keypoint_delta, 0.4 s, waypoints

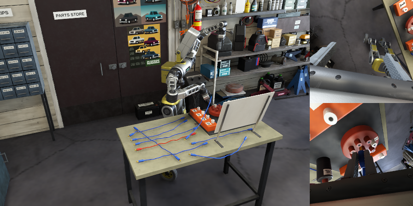R 432 981 1938, 45 84 31, -14 -27 95, 15. L 619 631 2414, 0 100 0, -42 0 -91, 110. Base. Camera 1151, -2 45 89, 100 4 0

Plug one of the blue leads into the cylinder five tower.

R568504541490500515478517482 L500500500 B500500500
